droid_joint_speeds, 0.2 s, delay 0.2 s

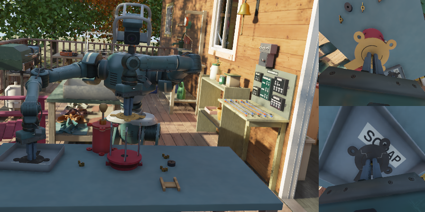R joints 84 33 -101 59 -87 75 -37, 588 -272 21, 0 0 -100, 89 -46 0, 7. L joints 112 27 -103 84 -70 90 114, 506 115 238, 0 0 -100, 86 -51 0, 7. Torso joints 384. Base. Camera 1737 418 587, -96 -14 -24, -16 98 7

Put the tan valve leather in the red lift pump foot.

[0.00, 0.00, 0.00, 0.00, 0.00, 0.00, 0.00, 1.00, -0.02, 0.00, 0.00, 0.01, -0.01, -0.01, 0.01, 1.00, 0.000, 0.000, 0.000, 0.00]
